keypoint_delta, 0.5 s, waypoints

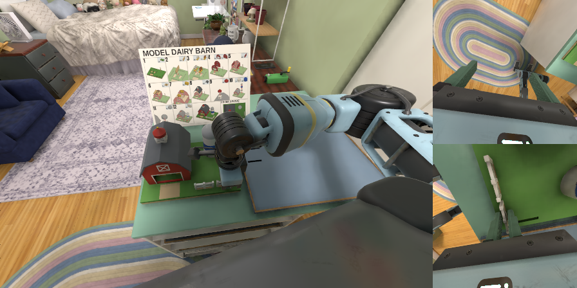R 29 434 215, -1 100 0, -12 0 99, 14. L -464 271 65, 0 100 0, 95 0 31, 110. Base. Head -18 50. Camera 476, 0 77 64, 100 0 0

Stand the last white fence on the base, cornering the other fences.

R519461511 B500500500
